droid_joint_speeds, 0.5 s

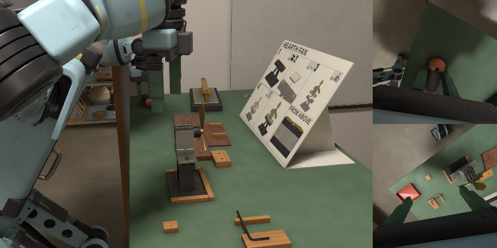R joints 5 109 61 123 -56 106 -108, 345 -342 255, 0 0 -100, 34 94 0, 110. L joints -13 70 51 126 81 -101 -58, 320 493 19, 1 0 -100, 98 19 1, 31. Torso joints 335. Base. Camera 295 -996 440, 12 93 -34, 99 -13 -2

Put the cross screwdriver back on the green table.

[0.00, 0.00, 0.00, 0.00, 0.00, 0.00, 0.00, 0.00, 0.00, 0.00, 0.00, 0.00, -0.01, 0.00, 0.00, 0.54, 0.000, 0.000, 0.000, 0.000]
